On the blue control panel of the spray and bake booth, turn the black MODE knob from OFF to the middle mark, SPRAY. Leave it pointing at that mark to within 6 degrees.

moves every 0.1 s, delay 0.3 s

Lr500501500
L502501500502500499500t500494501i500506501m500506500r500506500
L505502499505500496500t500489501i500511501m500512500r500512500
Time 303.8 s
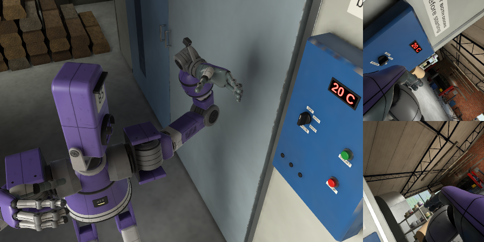C541 R439633350594507534533456416096t515488623i521606624m504606625r487607622e343701340 L526632440491501400400500509096t515512623i521394624m504394625r487393622e524704503

L508504498509500493500t500488501i500512501m500512500r500512500
L511506497512500491500t500487500i500512500m500512500r500512500
L513506497514500490500t500488500i500511500m500512500r500512500
L513506497515500490500t500488500i500511500m500512500r500512500
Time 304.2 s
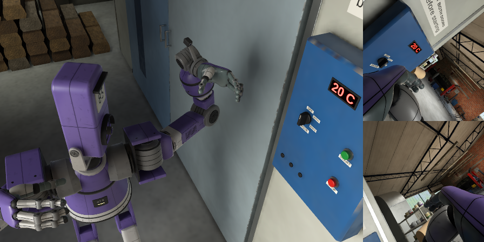C541 R439633350594507534533456416096t515488623i521606624m504606625r487607622e343701340 L528633440492506401400504509086t515504624i521403626m504402625r487402622e524704503

L513505497515500489500t500488500i500511500m500512500r500512500
L512506497515500489500t500499500i500501500m500501500r500505500
L512506497515500489500t501488498i500506499m500503499r500504500
L512505497514500489500t500499500i500503500m500503500r500502500
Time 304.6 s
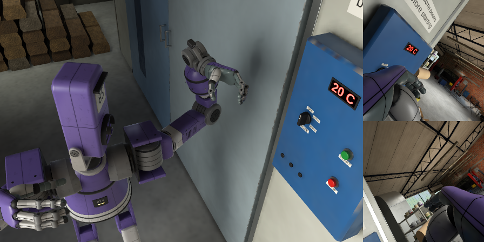C541 R439633350594507534533456416096t515488623i521606624m504606625r487607622e343701340 L534637439495532405402518512053t515487624i521419626m504419625r488419622e526700501

L512506497514500489500t500497500i500505500m500505500r500504500
L511506497514500489500t499500500i500503500m500504500
L511505497515500489500t500486498i500507499
L511505497515499490500t502472493i500515497m500506498
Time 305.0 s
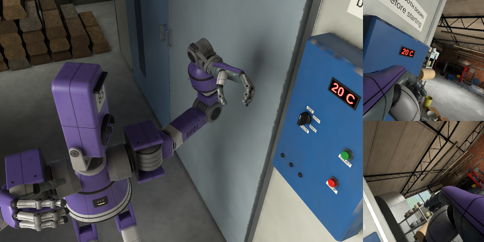C541 R439633350594507534533456416096t515488623i521606624m504606625r487607622e343701340 L540641438501552415407531517044t515482624i521424625m504423625r488423622e526696501

L511505497514499490500t500498500i500502500m500501500
L510506497514500489500t499511502i500494501
L510506497514500489500t499517504
L510505496514500489500
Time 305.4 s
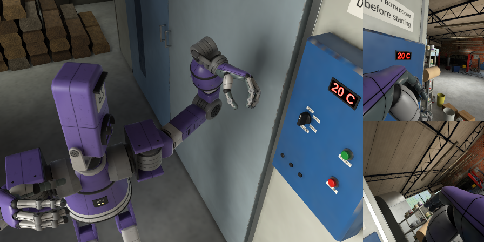C541 R439633350594507534533456416096t515488623i521606624m504606625r487607622e343701340 L545644437512569429412541525017t516464621i521435624m504428624r488425622e525692501

L510505496515500489500
L509506497514500489500
L509506497514500489500
L510505497514500490500
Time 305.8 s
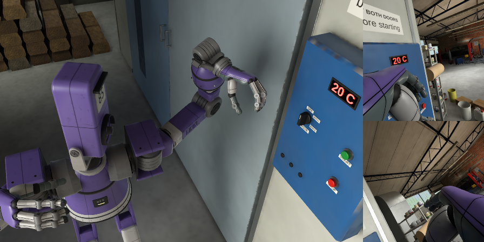C541 R439633350594507534533456416096t515488623i521606624m504606625r487607622e343701340 L549646436522579443419548534039t515480624i521426625m504426625r488425622e525690501

L509505497515500490500
L509506497515500489500
L509506497514500489500
L509505497514500489500
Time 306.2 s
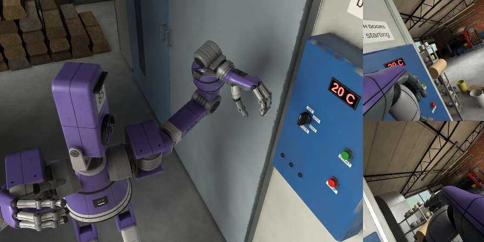C541 R439633350594507534533456416096t515488623i521606624m504606625r487607622e343701340 L555649436537586464428551547039t515480625i521426625m504426625r488425622e524686500

L508505497514500489500
L508506497515500489500
L508506497515500490500
L508506498514500490500
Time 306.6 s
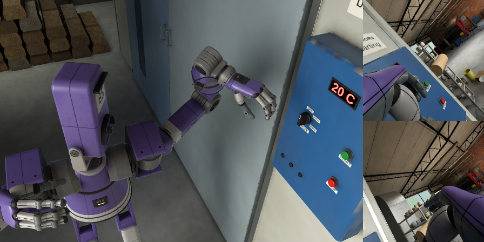C541 R439633350594507534533456416096t515488623i521606624m504606625r487607622e343701340 L559651435550585481435551557039t515480625i521426625m504426625r488425622e524685500

L508506498514500489500
L508506498515500489500
L508505498515500489500
L508505498514500489500
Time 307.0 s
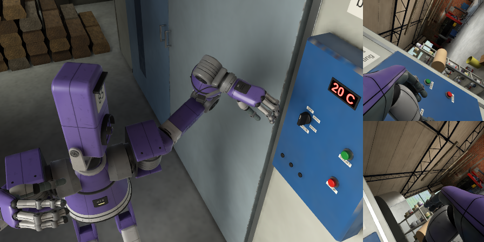C541 R439633350594507534533456416096t515488623i521606624m504606625r487607622e343701340 L563653435563578499443547568039t515480625i521426625m504426625r488425622e523683500

L508506499514500489500
L508506499515500489500
L507505499515500490500
L507505498514500490500
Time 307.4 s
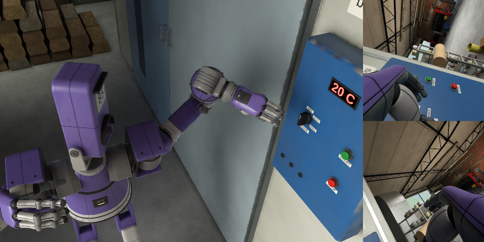C541 R439633350594507534533456416096t515488623i521606624m504606625r487607622e343701340 L567656435576563517451538579039t515480625i521426625m504426625r488425622e522683501

L507506498515500489500
L507506499515500489500
L507506500514500489500
L507505500514501490500
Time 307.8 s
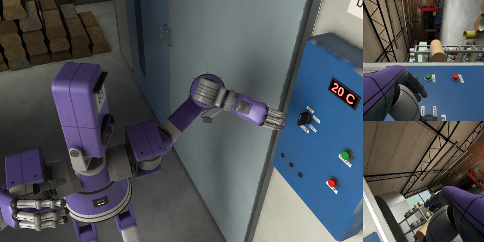C541 R439633350594507534533456416096t515488623i521606624m504606625r487607622e343701340 L570657434584547528456528585039t515480625i521426625m504426625r488425622e522683502

L507505500515501490500
L507505500515500489500
L506505500513500490500
L506504500512500492500
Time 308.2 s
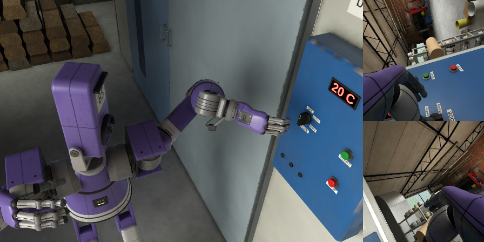C541 R439633350594507534533456416096t515488623i521606624m504606625r487607622e343701340 L574659435590526536460515590039t515480625i521426625m504426625r488425622e519683504

L505503501509500493500
L503503500506500495500
L501502500504500497500
hold
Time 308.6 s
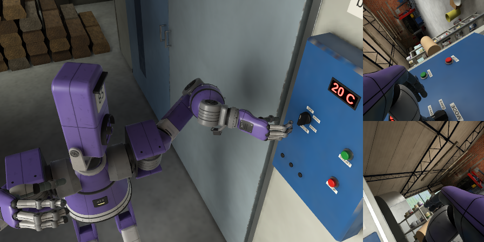C541 R439633350594507534533456416096t515488623i521606624m504606625r487607622e343701340 L577660435592506539461503592039t515480625i521426625m504426625r488425622e516683506

hold
L502499501t500498500r500501500
L509499504t500493500i500505500m500504500r500505500
L517499506t500494500r500505500
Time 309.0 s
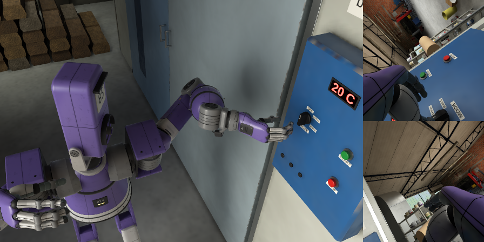C541 R439633350594507534533456416096t515488623i521606624m504606625r487607622e343701340 L577660435592500539461500592039t515480625i521426625m504426625r488425622e515683507

L522499508t500494500i500505500m500504500r500505500
L524499509t500495500i500505500m500504500r500505500
L521500508t500495500i500505500m500504500r500505500
L517500507t500495500i500505500m500504500r500505500
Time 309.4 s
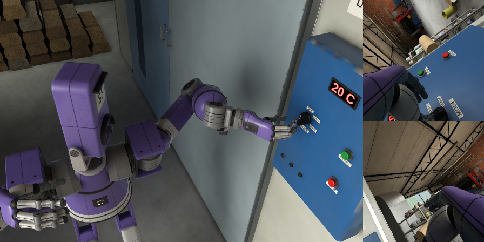C541 R439633350594507534533456416096t515488623i521606624m504606625r487607622e343701340 L582660437592500539461500592030t515475625i521430625m504429625r488430622e515684507

L513500506t500496500i500505500m500504500r500505500
L509500504t500495500i500505500m500504500r500505500
L506500502t500495500i500505500m500504500r500505500
L502500501t500495500i500505500m500504500r500505500
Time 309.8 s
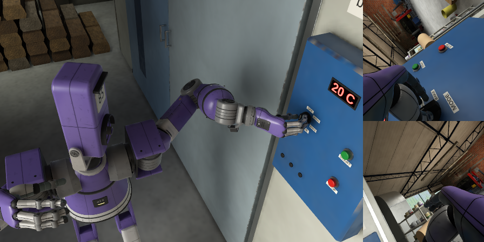C541 R439633350594507534533456416096t515488623i521606624m504606625r487607622e343701340 L591660440592500539461500592018t515468625i521437625m504435625r488437622e514685508

L501500500t499500500i500505500m500504500r500505500
Li500501499m500504500r500505500
Lt500500499i500500499m500504500r500505500
Lm500505500r500505500
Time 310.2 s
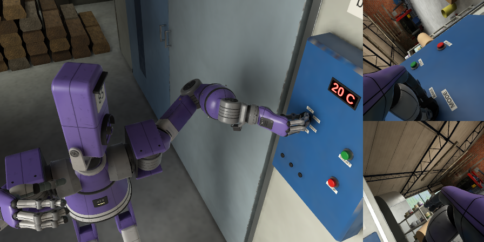C541 R439633350594507534533456416096t515488623i521606624m504606625r487607622e343701340 L593660441592500539461500592010t515465625i521441626m504440625r488443622e514685508

Lt500494499i500503500m500500499r500501500
Lt501489497i500506499m500501499
L500500501501499500500t501485496i499508498m500502498
L500500501507500503500t501486495m500504498e501495498
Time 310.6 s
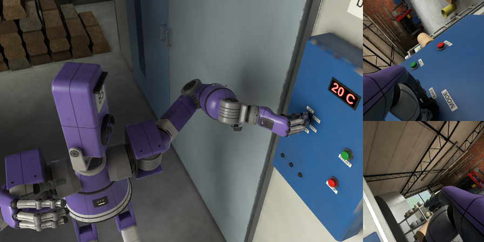C541 R439633350594507534533456416096t515488623i521606624m504606625r487607622e343701340 L593660441592500539461500592010t515467625i521441625m504442626r488448622e514685508

L500500500514500506500t501487496i499509497
L500500500523500510500
L500500500531500513500
L501500500536500515500t500488496
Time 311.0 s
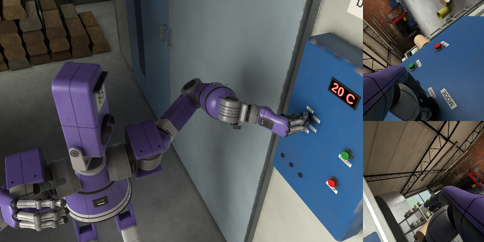C541 R439633350594507534533456416096t515488623i521606624m504606625r487607622e343701340 L593660441592500539461488591007t516464624i520441626m504442625r488447622e514682507

L501500500537500515500e499462478
L500500500534500514500e508475477
L500500501530500513500
L500500501524500510500
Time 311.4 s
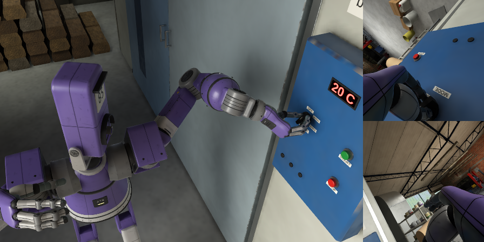C541 R439633350594507534533456416096t515488623i521606624m504606625r487607622e343701340 L593660441592500539467444576007t516464624i520441626m504442625r488447622e513670503

L500500500517500507500
L500500500509500504500
hold
hold
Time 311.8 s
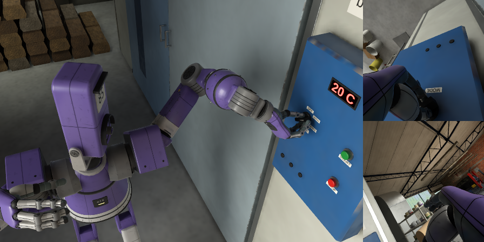C541 R439633350594507534533456416096t515488623i521606624m504606625r487607622e343701340 L593660441592500539480414547007t515464624i521441626m504441625r488447622e514659494

Lt500491497i500507497m500503499
L499500500t500497499i500502499m500501500
Lt500501500i500499500m500499500
L497500499t500501500i500499500r500498500
L494500498t500502500i500498500m500498500r500497500e503503500
L490500496t500502500i500498500m500497500r500496500e506506500
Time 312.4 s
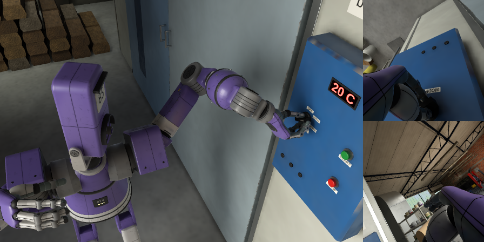C541 R439633350594507534533456416096t515488623i521606624m504606625r487607622e343701340 L593660441592500539483411542009t515465625i521441626m504441625r488447622e514657492

L482500492t500506500i500494500m500494500r500493500e505505499
L474500489t500510500i500490500m500489500r500486500e500499498
L470499487t500515500i500486500m500485501r500482500
L468499487t500513500i500488500m500487501r500487500
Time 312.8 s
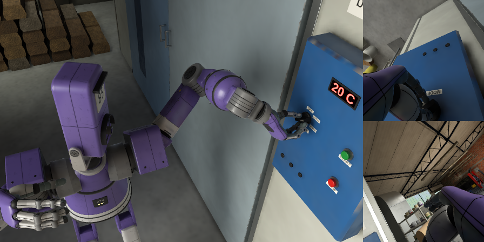C541 R439633350594507534533456416096t515488623i521606624m504606625r487607622e343701340 L588660439592500539483411542016t515468625i521437626m504437625r488442622e516659492

L472500488t500509500m500493500r500490500
L479500491
L486500494
L492500497
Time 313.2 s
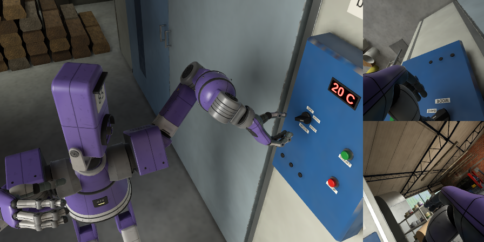C541 R439633350594507534533456416096t515488623i521606624m504606625r487607622e343701340 L575660433592500539482411542046t515483625i521423626m504422626r487425622e513655491

L496500498
L499500499
hold
hold
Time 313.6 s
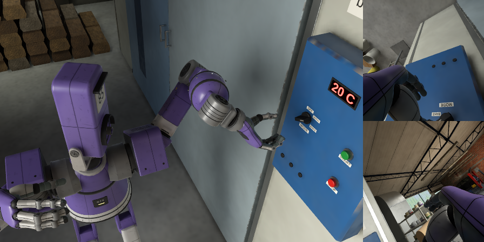C541 R439633350594507534533456416096t515488623i521606624m504606625r487607622e343701340 L570660432592500539482411542048t515485625i521422626m504422625r487422622e512653490

hold
hold
hold
hold
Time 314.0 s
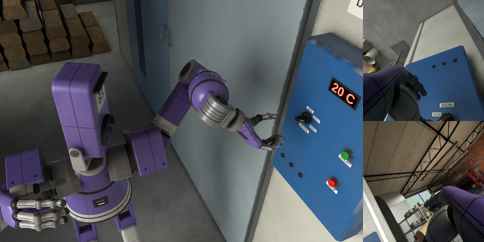C541 R439633350594507534533456416096t515488623i521606624m504606625r487607622e343701340 L570660431592500539482411542048t515485625i521422626m504422625r487422622e512653490

hold
hold
hold
hold
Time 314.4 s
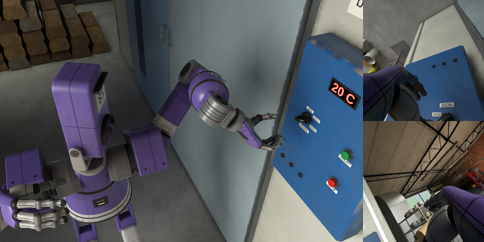C541 R439633350594507534533456416096t515488623i521606624m504606625r487607622e343701340 L570660431592500539482411542048t515485625i521422626m504422625r487422622e512653490

done
